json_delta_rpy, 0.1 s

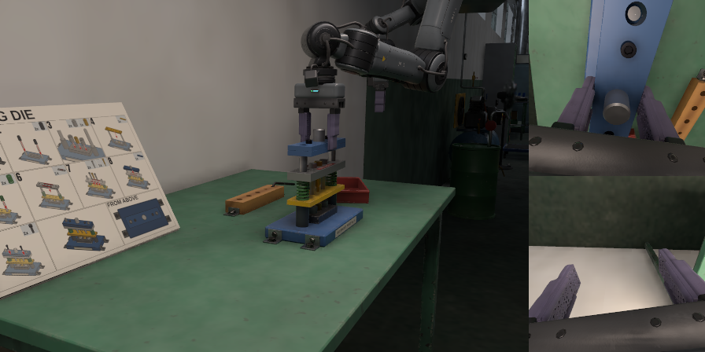R 244 -307 1067, 0 0 -100, 0 100 0, 94. L 319 543 1034, 0 1 -100, 98 -20 -1, 49. Base. Camera 139 1605 1160, 27 -95 -18, -96 -27 0

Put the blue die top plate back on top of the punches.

{"left": {"position": {"x": 0.1, "y": 0.1, "z": -8.5}, "grip": 0.43}}
